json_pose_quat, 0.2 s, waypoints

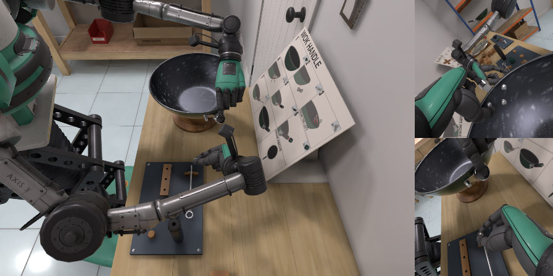R 424 -231 71, -72 41 -56, 66 66 -36, 0, tips 15 37 124, 17 57 126, 7 45 62, -10 43 56, -22 42 51. L 518 -148 154, -10 -26 -96, 34 90 -28, 32, tips 17 -15 124, 16 -78 125, 6 -45 63, -10 -43 56, -22 -42 51. Base. Camera 341 -603 646, 17 60 -78, 96 -29 -1
{"right": {"position": [0.424, -0.231, 0.071], "rotation": [0.468, -0.413, -0.781, -0.015], "gripper": 0.000, "thumb": [0.015, 0.037, 0.124], "index": [0.017, 0.057, 0.126], "middle": [0.007, 0.045, 0.062], "ring": [-0.010, 0.043, 0.056], "little": [-0.022, 0.042, 0.051]}, "left": {"position": [0.518, -0.148, 0.154], "rotation": [0.028, -0.180, -0.973, 0.139], "gripper": 0.032, "thumb": [0.017, -0.015, 0.124], "index": [0.016, -0.078, 0.125], "middle": [0.006, -0.045, 0.063], "ring": [-0.010, -0.043, 0.056], "little": [-0.022, -0.042, 0.051]}, "base": [0.000, 0.000, 0.000]}

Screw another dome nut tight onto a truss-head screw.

{"right": {"position": [0.436, -0.225, 0.076], "rotation": [0.527, -0.441, -0.726, -0.016], "thumb": [0.016, 0.048, 0.120], "index": [0.018, 0.046, 0.121], "ring": [-0.011, 0.042, 0.056], "little": [-0.021, 0.041, 0.052]}, "left": {"position": [0.518, -0.149, 0.153], "rotation": [0.027, -0.181, -0.973, 0.140], "gripper": 0.017, "thumb": [0.017, -0.035, 0.120], "index": [0.017, -0.065, 0.124], "middle": [0.006, -0.044, 0.064], "ring": [-0.010, -0.044, 0.056], "little": [-0.021, -0.042, 0.051]}}
